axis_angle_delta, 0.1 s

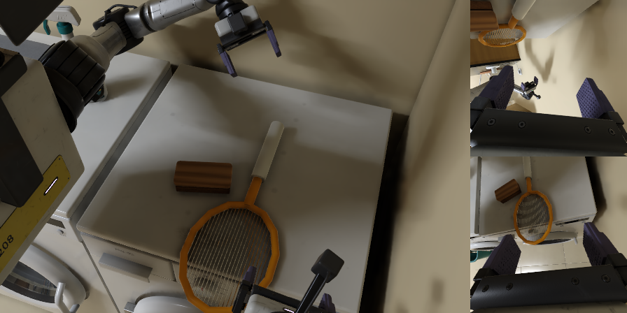R 530 -17 253, -13 76 -63, 99 4 -16, 94. L 317 485 215, 62 -58 -53, 78 49 38, 94. Base. Camera 557 -277 846, -23 60 -77, 94 35 0

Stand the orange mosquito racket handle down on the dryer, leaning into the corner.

right position: -0.1 -0.1 -0.1; rotation: -0.43 0.66 -0.62 0.1
left position: -0.1 -0.1 -0.1; rotation: -0.57 0.82 0.04 0.1
base: -1.5 0.0 -4.3
